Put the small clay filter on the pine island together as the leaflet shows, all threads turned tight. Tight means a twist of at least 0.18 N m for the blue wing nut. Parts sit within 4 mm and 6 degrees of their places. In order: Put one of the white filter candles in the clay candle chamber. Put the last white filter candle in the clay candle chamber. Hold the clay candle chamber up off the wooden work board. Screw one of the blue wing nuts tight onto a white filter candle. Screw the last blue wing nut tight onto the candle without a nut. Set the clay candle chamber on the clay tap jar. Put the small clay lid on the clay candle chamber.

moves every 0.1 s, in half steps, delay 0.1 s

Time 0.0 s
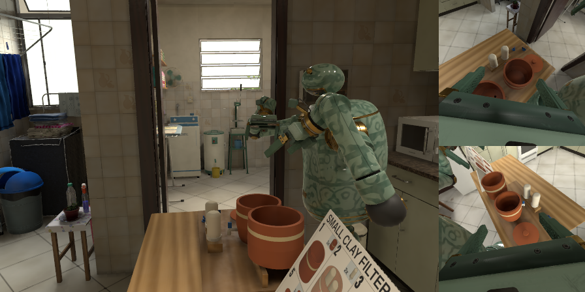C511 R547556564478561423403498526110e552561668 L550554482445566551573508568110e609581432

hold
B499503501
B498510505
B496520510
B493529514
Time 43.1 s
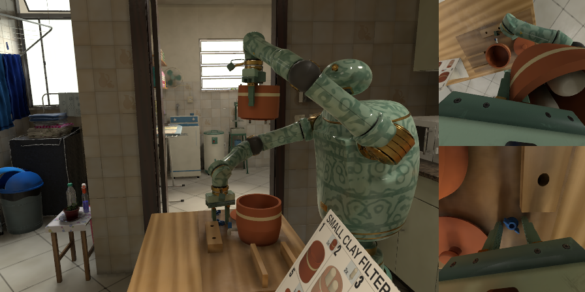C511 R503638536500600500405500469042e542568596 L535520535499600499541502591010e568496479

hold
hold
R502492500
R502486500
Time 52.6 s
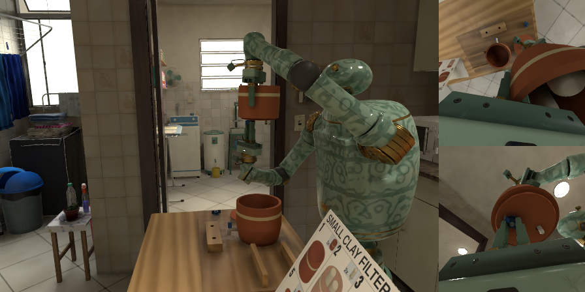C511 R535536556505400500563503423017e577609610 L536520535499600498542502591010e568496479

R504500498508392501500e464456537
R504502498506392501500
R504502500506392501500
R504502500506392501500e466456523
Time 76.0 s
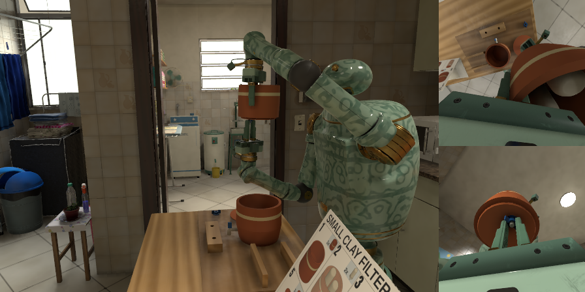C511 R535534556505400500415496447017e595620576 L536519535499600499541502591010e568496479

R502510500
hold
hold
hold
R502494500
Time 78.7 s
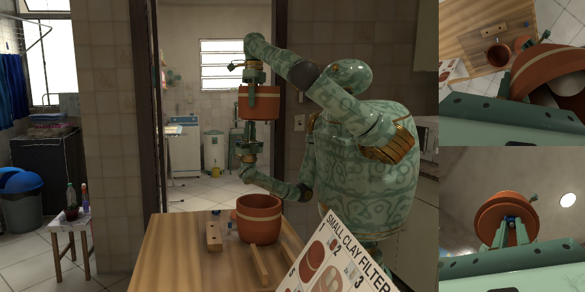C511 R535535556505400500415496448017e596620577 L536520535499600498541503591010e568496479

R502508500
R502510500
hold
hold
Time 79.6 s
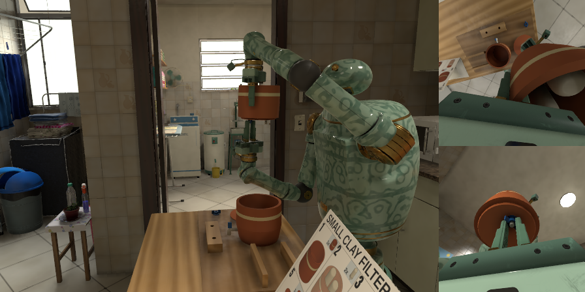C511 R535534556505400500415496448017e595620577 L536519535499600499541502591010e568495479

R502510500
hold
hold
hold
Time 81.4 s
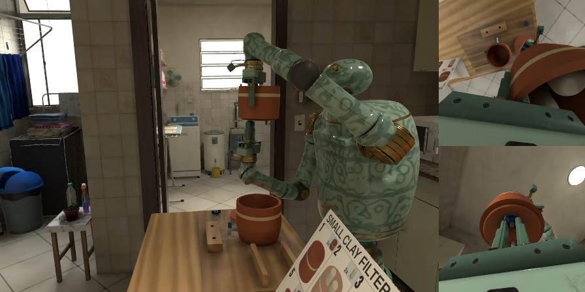C511 R535536556505400500447497415017e593620584 L536520535499600497542503591010e568496479

R502502498506394501500
R502504498508396499500
R504502498508394499500
R504502498506394501500
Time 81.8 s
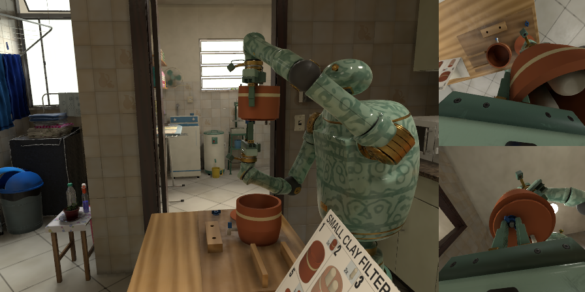C511 R535536556505400501524500403017e586617597 L536520535499600497542503591010e568495479

R504502498506396501500
R502502498506416501500
R502502500506444501500
R502504498504460500500
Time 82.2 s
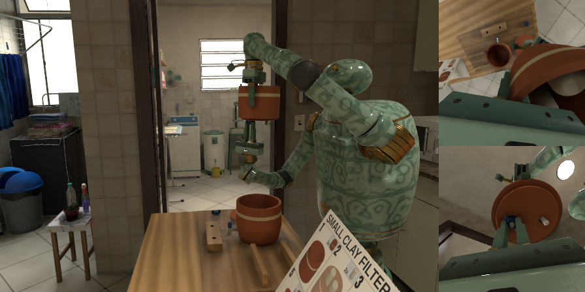C511 R535535556504400501583503444017e580612607 L536520535499600497542503591010e568495479

R504504498502464500500
R504502498502464500500
R504502498504464500500
R502502498504464500500
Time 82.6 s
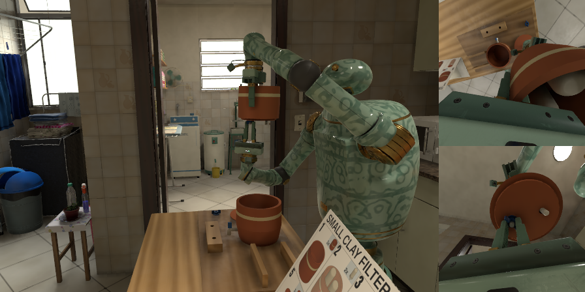C511 R535536556504400500595504470017e577609610 L536520535499600497542503591010e568495479

R502502498502464500500
R502502498502466500500
R504504498502464500500
R504504500502464500500
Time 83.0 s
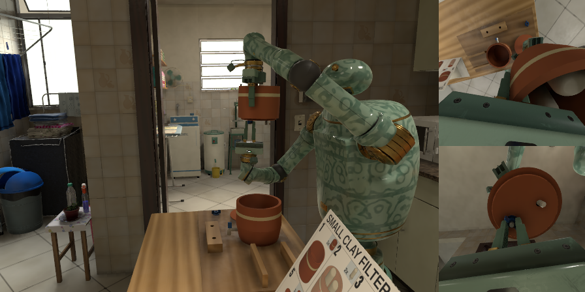C511 R535535556505400500600505496017e574606613 L536520535499600497541503591010e568495479

R504502500502464500500
R502502498504444500500
R502502498506416501500
R502502498506420501500
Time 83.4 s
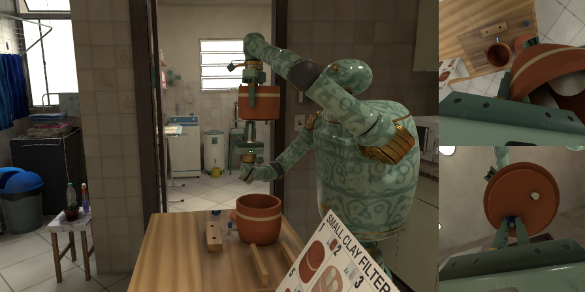C511 R535536556505400501596505529017e572603616 L536520535499600497542503591010e568496479

R504502498504444498500
R504504498504460498500
R504502498502464500500
R502502498502464500500
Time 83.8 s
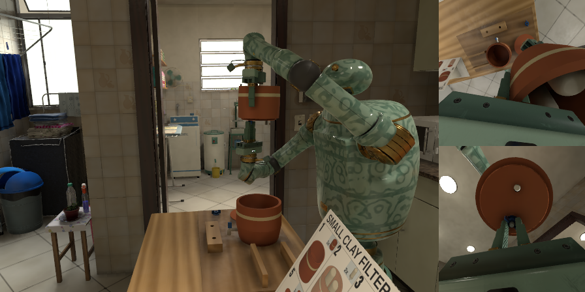C511 R535536556505400500572503569017e568598619 L536520535499600497542503591010e568495479

R502504498502464500500
R504502498502464500500
R504502498502464500500
R504498498500508500500 L504490500506500497500
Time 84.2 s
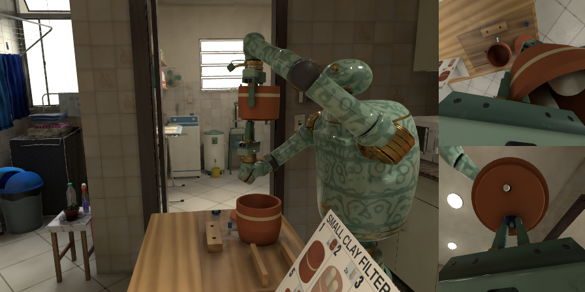C511 R535536556504400500552503585017e566595620 L536520535499600497541503591010e568495479

hold
L504490500
R502498500
hold
R502498500500496500500
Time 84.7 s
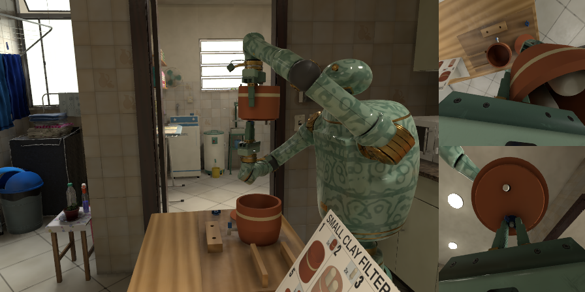C511 R535536556504400500555502584017e566596620 L536520535499600497542503591010e568495479

R504498500500474500500
R504498500502456500500
R504498500502468502500
R504498500500486502500
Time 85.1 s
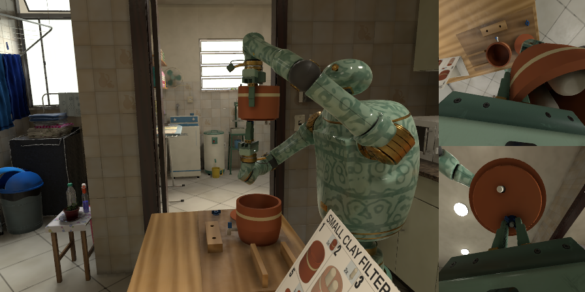C511 R535536556504400500538502593017e565594621 L536520535500600497540503591010e568495480

hold
hold
R504498500500498500519
hold
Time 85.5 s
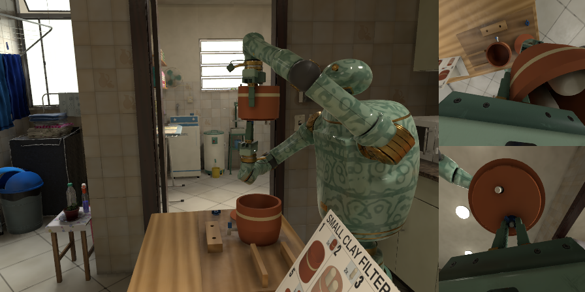C511 R535536556504400500536502593017e564593621 L536520535500600497540503591010e568496480

hold
hold
R502502498
R502520498
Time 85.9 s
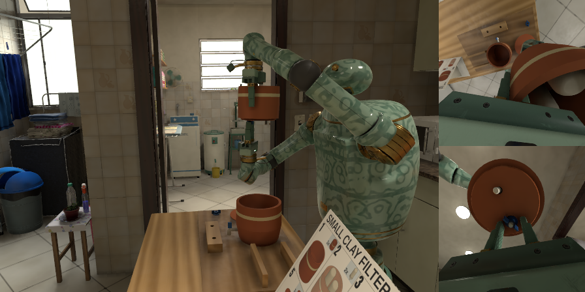C511 R535536556504400500535502594036e565593621 L536520535499600497541503591010e568495480

R506538497502500504500
R519540490505504513500
R536534481510508525503
R561524468516512544500
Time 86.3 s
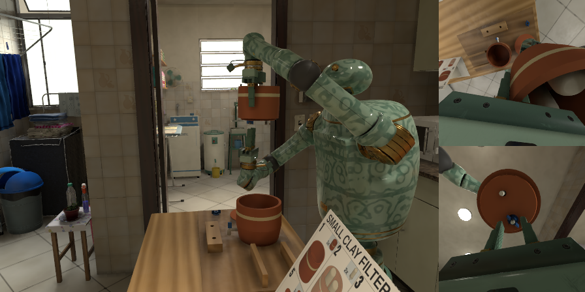C511 R537544555511401498537502593038e566596620 L536520535499600497541503591010e568495480

R581522458522514560500
R583528456523514569500
R579538458521516570500e476474502
R570552463519514570500e476470504
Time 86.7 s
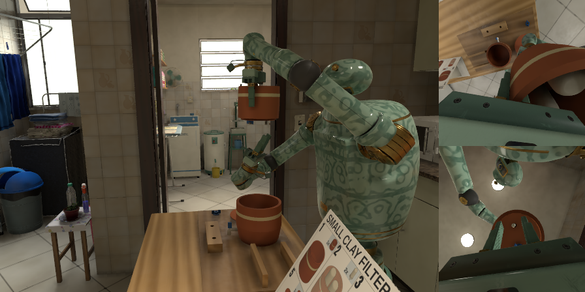C511 R553550546551416480545506589039e564595618 L536520535499600497541503591010e568495480

R561566468519512572503
R549578473517512574500
R534588479515510574500
R517594486515506574500
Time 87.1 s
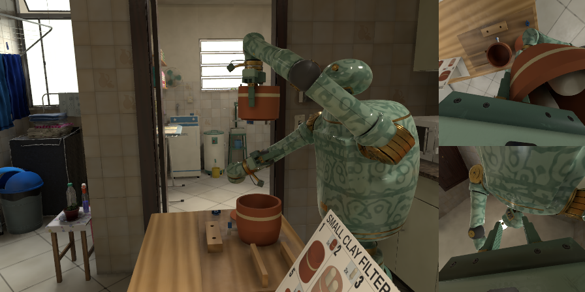C511 R565566539583457465547520586042e560589619 L536520535499600497541503591010e568495480

R503600492515504574500
R488602501515502574500
R471602507515500574500
R452598513515498572500
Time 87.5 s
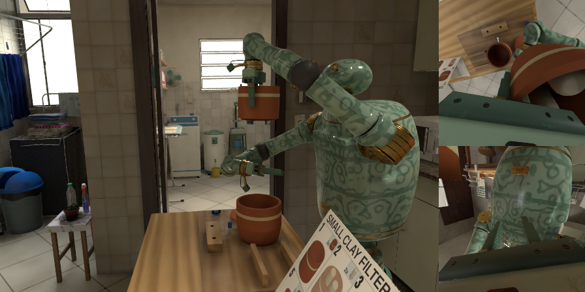C511 R564588538591510461534533588042e555581620 L536520535499600497541503591010e568495480

R438594522515494572500
R423588529515492572500
R408578535517492572500
R395566542519490570500
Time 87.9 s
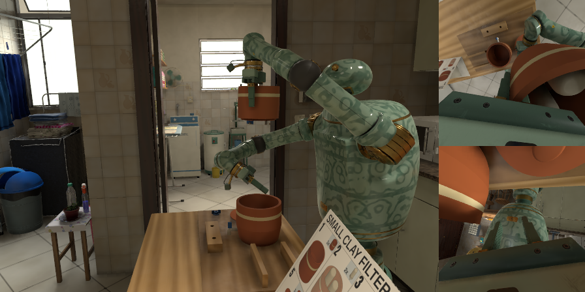C511 R548609543574560468511536593042e550571620 L536520535499600497541503591010e568495480

R385552545519488570500
R373538548519486570500
R371524550521486568500
R381508547522486560500
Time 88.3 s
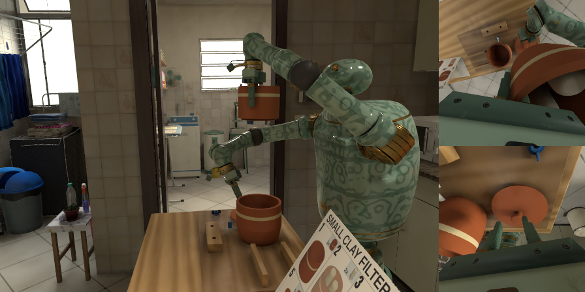C511 R521620554535592485486521597042e547562619 L536520535499600497541503591010e568495480

R398496540519488550500
R423492531514492538500
R450490519510496525500
R477494508505498513500
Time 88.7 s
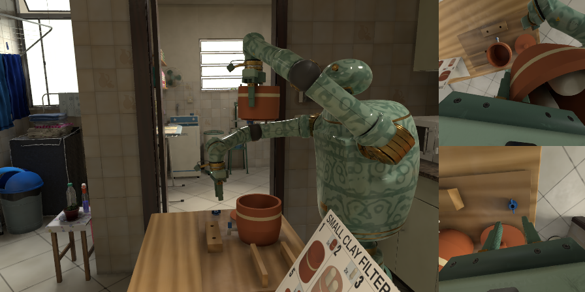C511 R501619562503600499474502597042e545555618 L536520535499600497541503591010e568495480

hold
hold
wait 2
R502500500
R502514498
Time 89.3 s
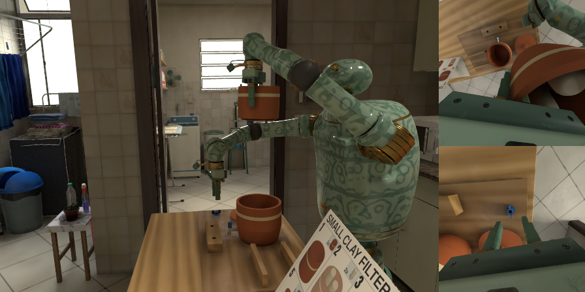C511 R499619563500600500474500596042e545554618 L536520535499600497541503591010e568495480

R503528494
R501540494
R500548496
R500546498
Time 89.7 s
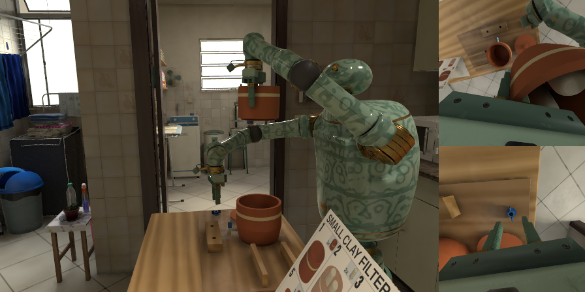C511 R499625562500600500474500596042e545558617 L536520535499600497541503591010e568495480

R500540498
R502532498
R502526500
R502516500
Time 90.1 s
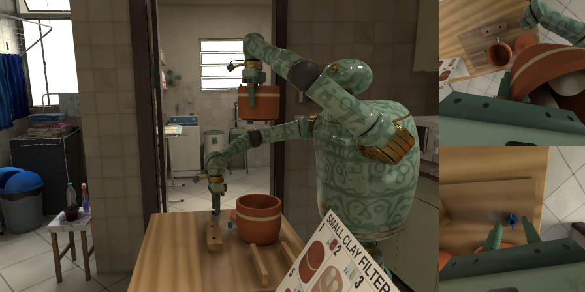C511 R498635562500600500474500596042e545563615 L536520535499600497541503591010e568495480

hold
hold
hold
R502498500
R504504500
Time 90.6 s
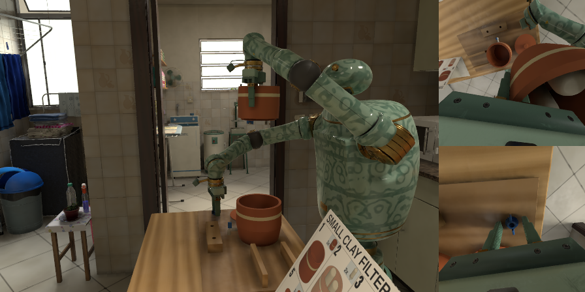C511 R498637562500600500474500596042e545564614 L536520535499600497541503591010e568495480

R506508499
R506508499
R502498500 L504490500
hold
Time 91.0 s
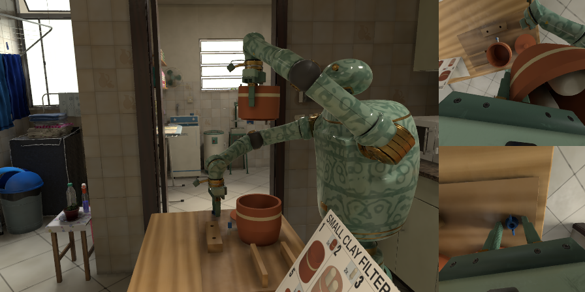C511 R498638562499600500474500597042e546565614 L536520535499600497541503591010e568495480

hold
L504488500
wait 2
R502492498
R502486498
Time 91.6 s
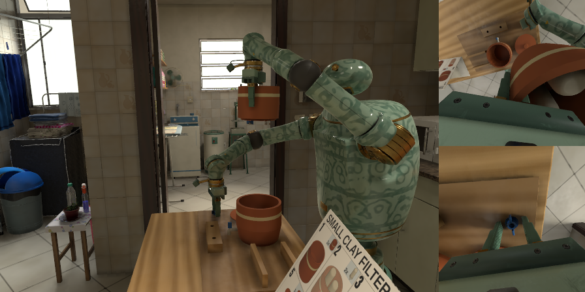C511 R498638562500600500474500596042e546565614 L535520535499600497541503591010e568495479

R502488500
R502494500500500500460
R502496500500500500460
R502498498500500500470
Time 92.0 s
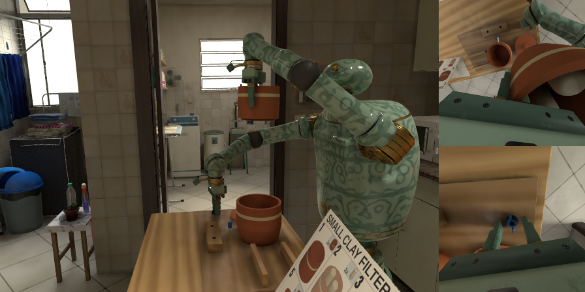C511 R498636562500600500474500597031e545564614 L535520535499600497541503591010e568495479

R502498498
hold
hold
R502478500
R506458499498500500500
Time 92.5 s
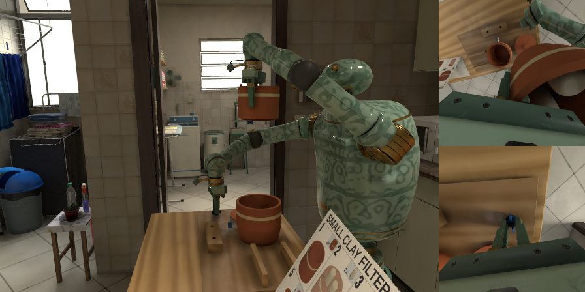C511 R498636562500600500474500597017e545564614 L535520535499600497541503591010e568495479

R529450489487490491500
R554448479476478482500
R575448475464468474500
R589446471455462469500
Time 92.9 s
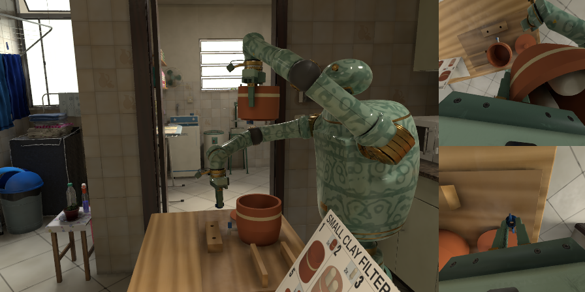C511 R504626559507599491466511594017e547560619 L535520535499600497541503591010e568495479

R596444467447460471500
R596442463442460472500
R594440459440464474500
R591438455436468478500
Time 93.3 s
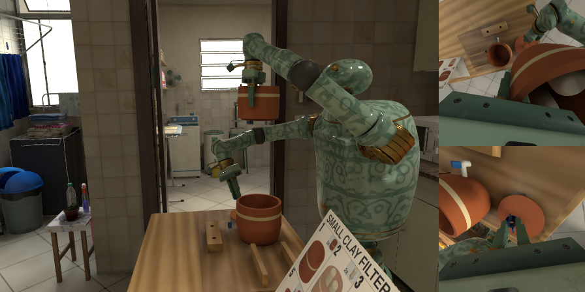C511 R524614553533586462448551569017e552562629 L535520535499600497541503591010e568495479

R587436452434472479500
R585434454432474481500
R579432456431478483500
R570428461429484483500
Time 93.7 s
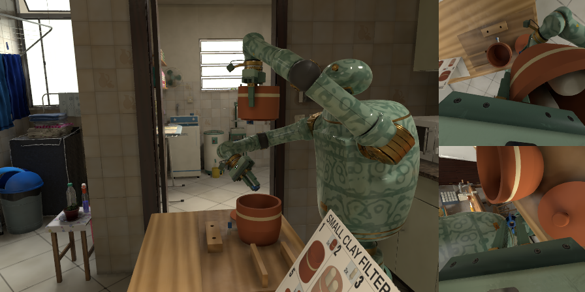C511 R543600543555554437447582524017e558570634 L535520535499600497541503591010e568495479

R562426466427488483500
R555426473427492485500
R546426480427498485500
R539426488427502485500
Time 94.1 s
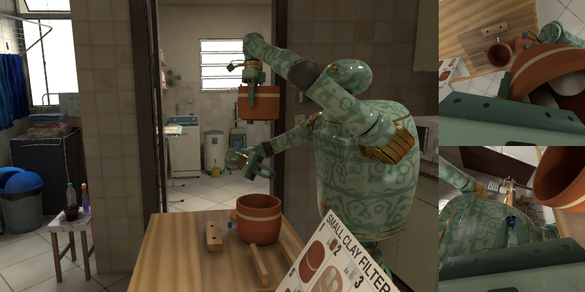C511 R556585536566510426457586473017e565582633 L535520535499600497541503591010e568495479

R531426495427506483500
R522426500428510481500
R514430505428514481500
R505434511430518479500
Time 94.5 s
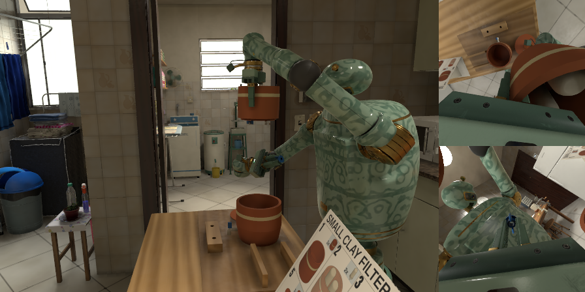C511 R562569535562462431464565433017e573596629 L535520535499600497541503591010e568495479

R498440516432522475500
R492446521434524471500
R487454525437526470500
R483466526439528468500
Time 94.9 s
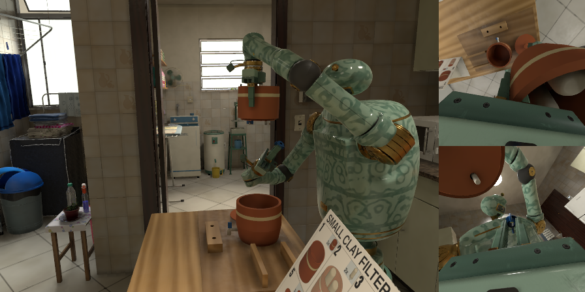C511 R562555538542423453461531414017e586610618 L535520535499600497541503591010e568495479

R479478526441528464500e572548419
R479488526447528465500
R482496520457524470500
R487502513468518475500
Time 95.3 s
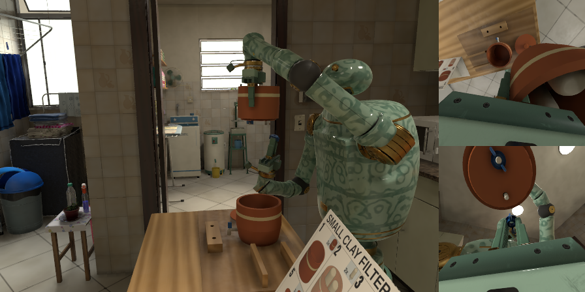C511 R557550544512402486446505416017e601621601 L535520535499600497541503591010e568495479

R495502508483510486500
R502500502496502496500
hold
hold
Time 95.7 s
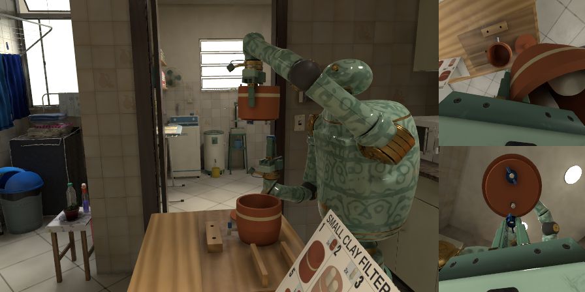C511 R555551546500400501439500420017e608623593 L536520535499600497541503591010e568495479

R502498498
hold
hold
R502498498
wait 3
R496490502498500502500
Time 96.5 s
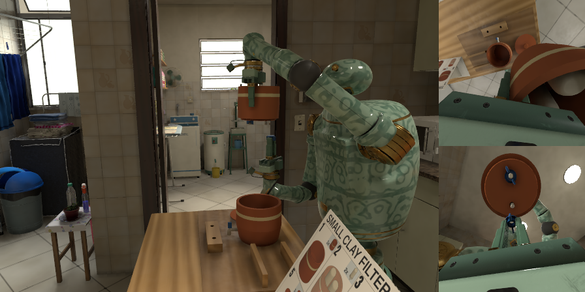C511 R555551546500400500440500420017e608623593 L535520535499600497541503591010e568495479

R487478505
R483470504498500502500
R483468506496500502500
R489470505
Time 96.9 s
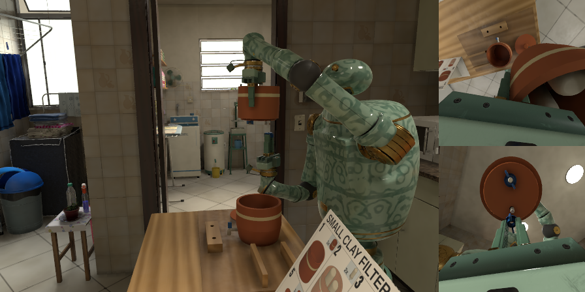C511 R552547547501400502440498420017e604623591 L535520535499600497541503591010e568495479

R494472503
hold
R502494500
hold
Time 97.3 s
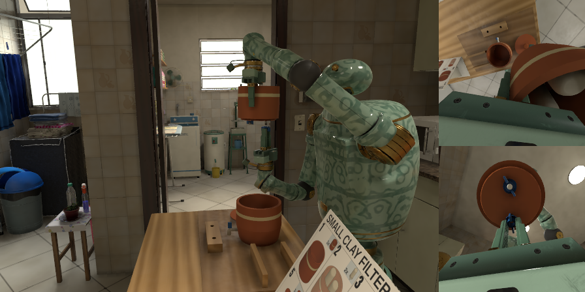C511 R550542548501400503440497420017e601622590 L536520535499600497541503591010e568495479

R504498498500500502500
hold
hold
R502496500
R500494500
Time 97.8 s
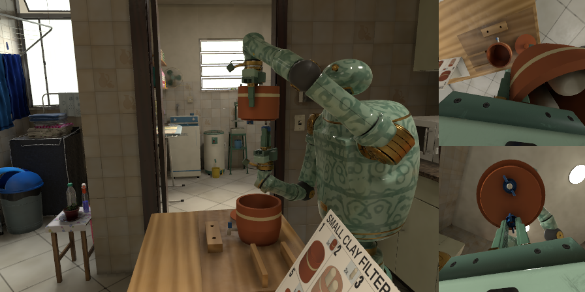C511 R550541548502400503440496420017e601622590 L535520535499600497541503591010e568495479

R502494500
R502492500500500498500
R502490500
R504490500
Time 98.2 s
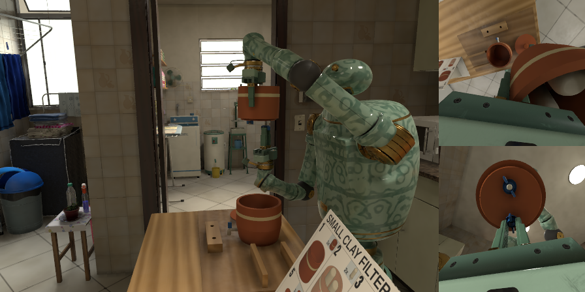C511 R549540548501400503440497420017e601622589 L535520535499600497541503591010e568495479

hold
hold
R502498498
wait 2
R502492500
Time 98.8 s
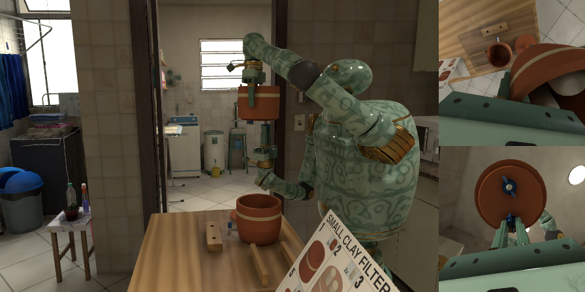C511 R550539548501400503440497420017e601622589 L535520535499600497541503591010e568495479

R504486500
R504484500
R504486500
hold
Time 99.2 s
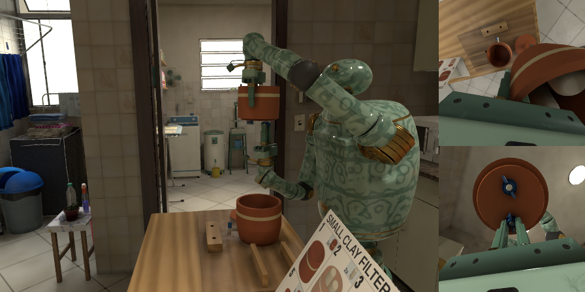C511 R550537548501400503440497420017e600622589 L535520535499600497541503591010e568495479

R502498500500496502500
R502500500
R502500498500496500500
R504500498500494500500
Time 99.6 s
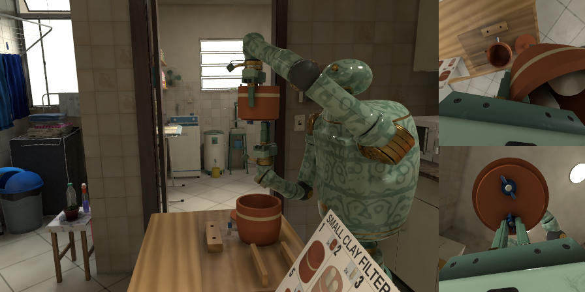C511 R549536548502400503442497419017e599622589 L535520535499600497541503591010e568495479

R504500498500494500500
R502500500500496500500
R502500500502496500500
R502500500502496500500
